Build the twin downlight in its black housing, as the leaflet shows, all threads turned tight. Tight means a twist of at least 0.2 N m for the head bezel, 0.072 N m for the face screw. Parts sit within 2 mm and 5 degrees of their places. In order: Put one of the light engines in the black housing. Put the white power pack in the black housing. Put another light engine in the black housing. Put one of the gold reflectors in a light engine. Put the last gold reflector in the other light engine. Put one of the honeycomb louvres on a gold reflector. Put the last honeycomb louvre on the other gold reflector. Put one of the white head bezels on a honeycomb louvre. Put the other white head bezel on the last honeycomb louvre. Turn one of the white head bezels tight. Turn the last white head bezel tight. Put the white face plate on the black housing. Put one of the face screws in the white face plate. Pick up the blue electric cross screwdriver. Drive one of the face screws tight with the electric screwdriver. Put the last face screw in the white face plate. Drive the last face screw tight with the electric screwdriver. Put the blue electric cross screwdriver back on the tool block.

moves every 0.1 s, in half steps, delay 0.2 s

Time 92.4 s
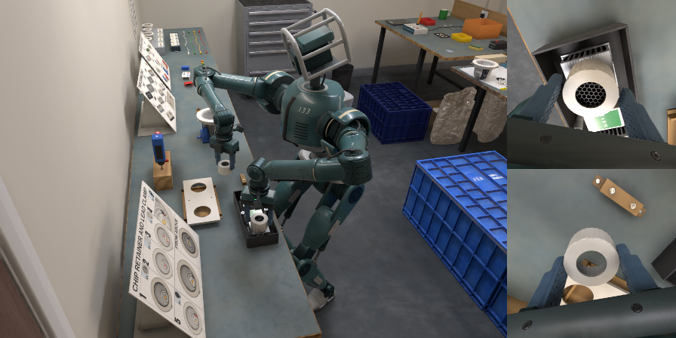C535 R471723572500600500584500446058e446655642 L503727495501600500402501520069e569650465

L500500500500544500500e499498501
L500502500500586500500
L500502500500608500500
L500502500500616500500e499508499
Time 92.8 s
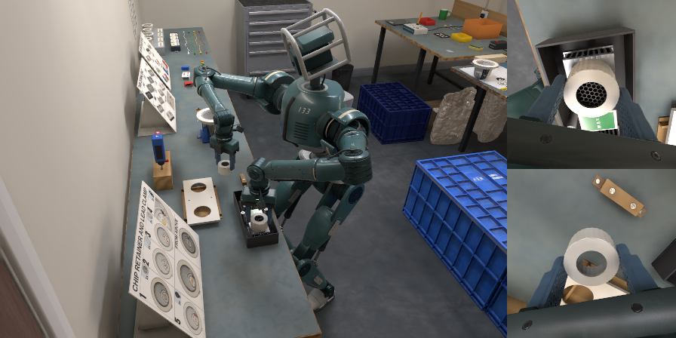C535 R471723572500600500584500446058e446655642 L504727495500600500403500524059e569650465

L500502500501618499504
L500502500501618499500e497504500
L500502500501616501500
L500502500501616501500
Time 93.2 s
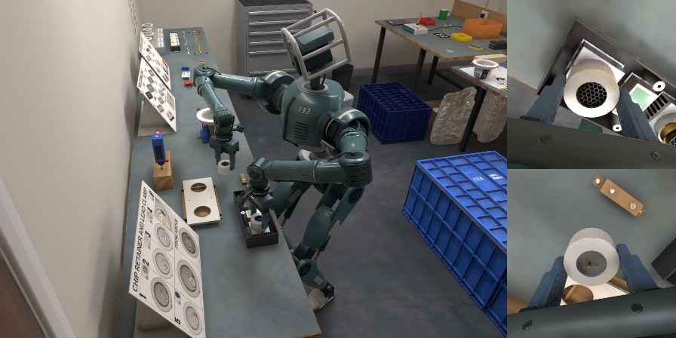C535 R471723572500600500584500446058e446655642 L504727495501600500457500590059e569652464

L500502500501618499500e497504500
L500502500501618499500
L500502500503616500500
L500502500503616500500e501506499
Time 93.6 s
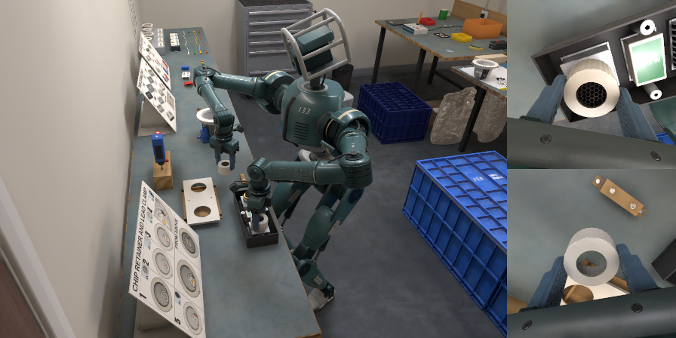C535 R471723572500600500584500446058e446655642 L504727495501600499544500590059e569653464

L500502500501618499500
L500502500500618500500
L500502500501616499500e501502499
L500502500501616499500
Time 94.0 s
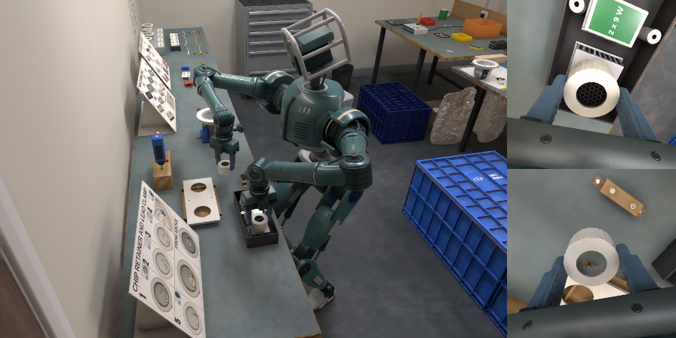C535 R471723572500600500584500446058e446655642 L504727495500600500597500523059e569654464

L500502500501618499500
L500502500500618500500e501504499
L500502500500616500500
L499502499501616499500
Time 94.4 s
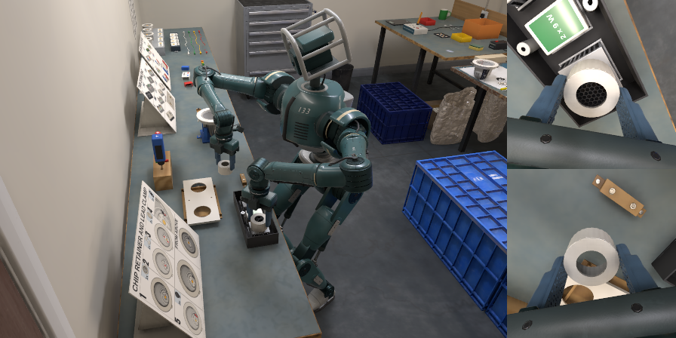C535 R471723572500600500584500446058e446655642 L504727495500600500579500439059e570656463

L499502499501614499500e497502500
L500502500500598500500
L500502500500576500500
L500502500500542500500
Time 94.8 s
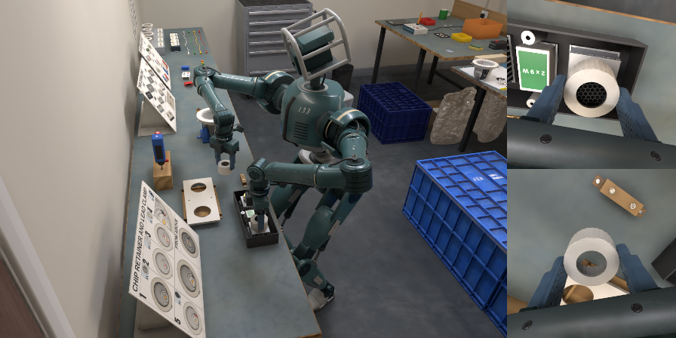C535 R471723572499600500584500446058e446655642 L504727495501600500505500400059e570656463

hold
L497502500500502500500
hold
hold
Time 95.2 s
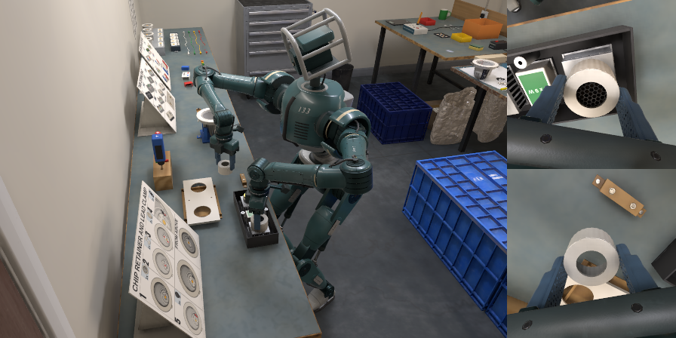C535 R471723572500600500584500446058e446655642 L504727495500600500479500402059e570657463

L500500500
hold
hold
hold
L497502500500470500510
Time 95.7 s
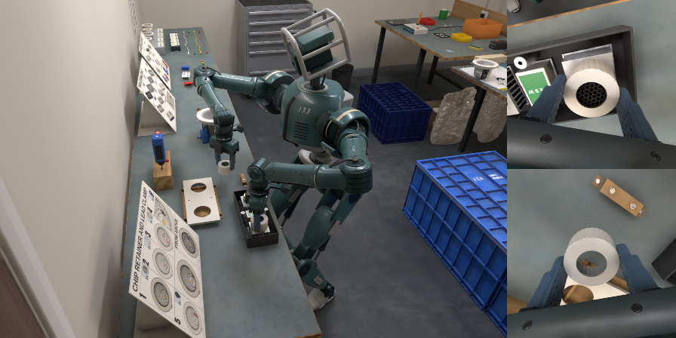C535 R471723572500600500584500446058e446655642 L504727495500600500478500402059e570657463

L497502500500436500509
L500502500500410500500
L501500501499394499500e499490501
L500498500499386499500
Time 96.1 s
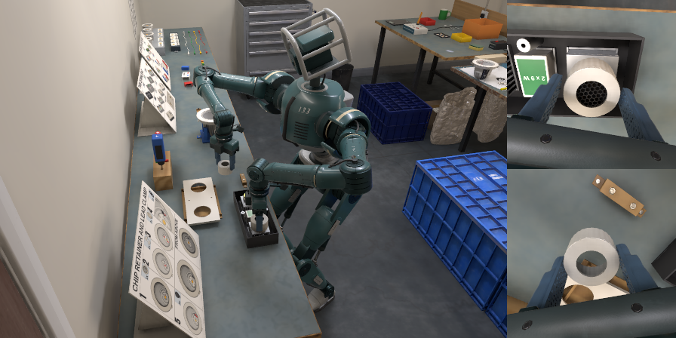C535 R471723572500600500584500446058e446655642 L503728495500600500510500401068e570657463

L500498500497382500500
L500500500499382501500
L500500500500384500500e499494501
L500500500500384500500
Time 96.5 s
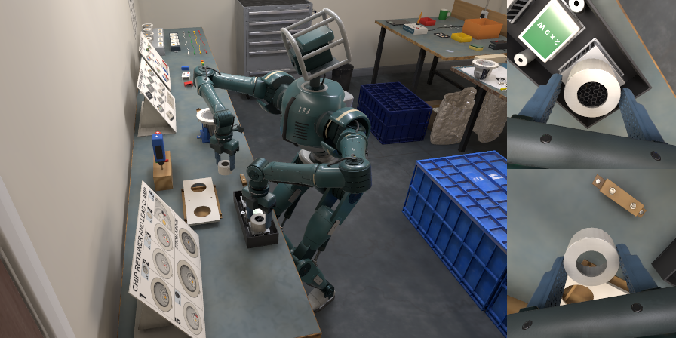C535 R471723572500600500584500446058e446655642 L504728495501600499583499444068e569656463

L500500500499384501500
L500500500500382500500e499498501
L500500500500382500500
L500500500499384499500e499492501
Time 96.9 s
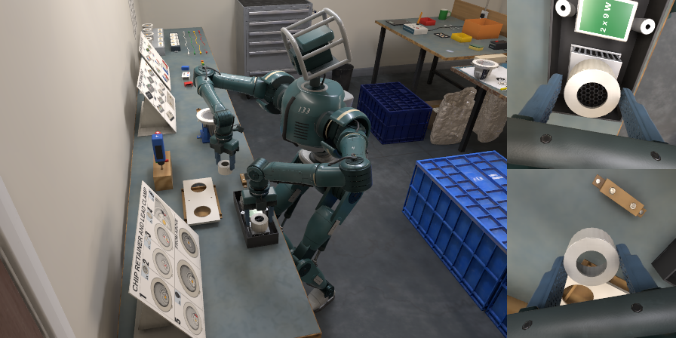C535 R471723572500600500584500446058e446655642 L504728495501600500596500529068e569655463

L501500501499384499500
L500498500497384500500
L500500500499384501500e501492501
L500500500499382501500
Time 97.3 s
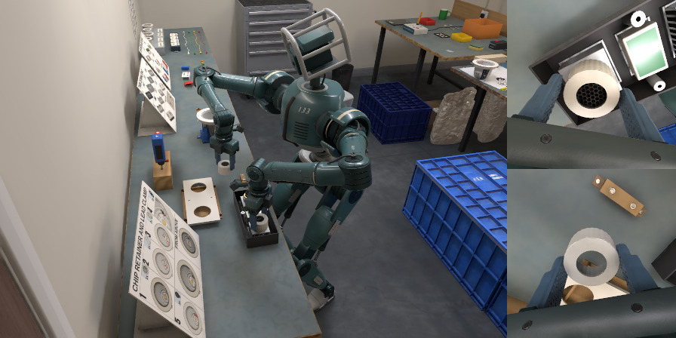C535 R471723572500600500584500446058e446655642 L504728495501600500537499593068e569654464

L500500500499382499500
L500500500499384499500
L500500500499384501500e501490501
L500500500499382501500
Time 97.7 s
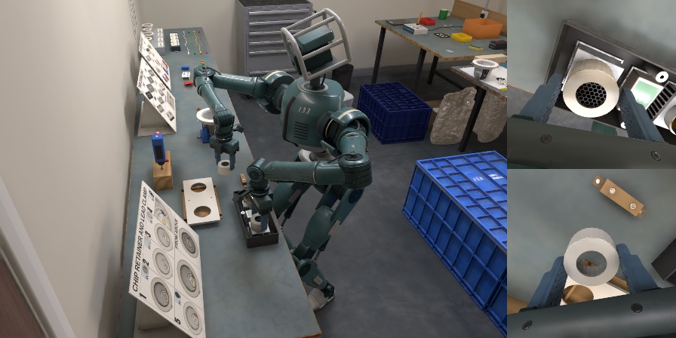C535 R471723572500600500584500446058e446655642 L504728495501600500451500587068e569653464

L500498500500390500500
L500500500500432500500
hold
hold
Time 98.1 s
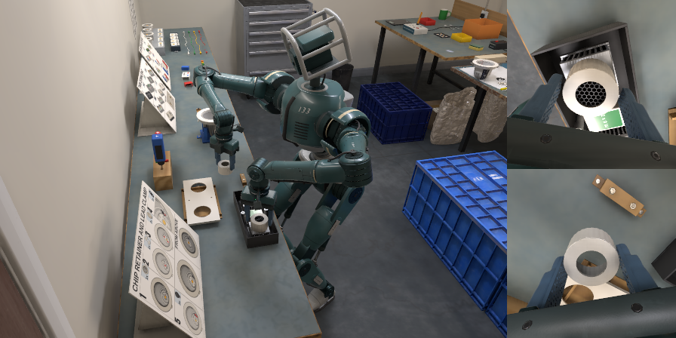C535 R471723572500600500584500446058e446655642 L503727495500600500403500524068e569652464

hold
L500500500499470499500
L500500500499450499483e499492501
L500500500500488500500
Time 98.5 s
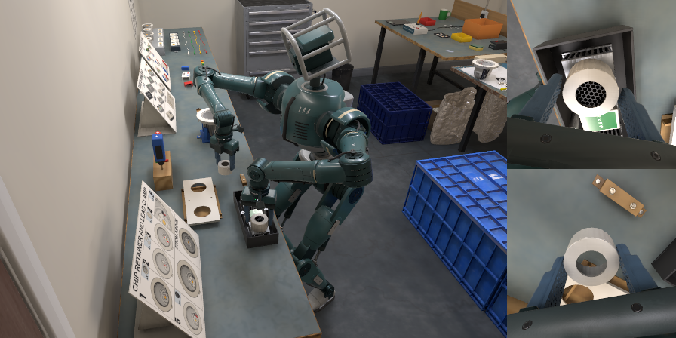C535 R471723572500600500584500446058e446655642 L504727495500600500402500517068e569652464

L500500500501542499500
L500500500503582500500
L500502500501602501500e501506499
L500502500501610501500
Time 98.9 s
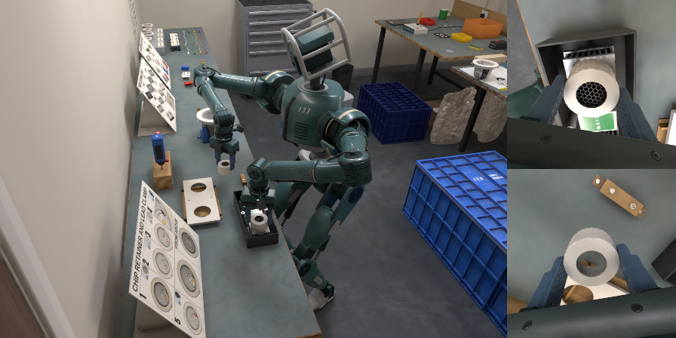C535 R471723572500600500584500446058e446655642 L504727495501600500403501523059e569651464

L500502500500612500504
L500502500500610500500e496504501
L499502499501610499500
L497502500501612499500
